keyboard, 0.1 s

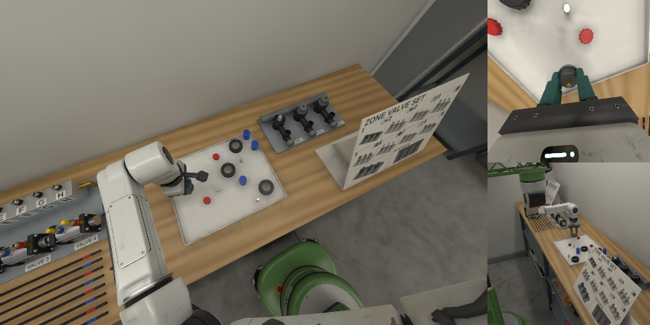R -198 553 133, 0 100 0, 14 0 -99, 31. Base. Head -28 68. Camera 629, 0 93 37, 100 0 0

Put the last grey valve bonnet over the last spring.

> d16 r6 w13 x31
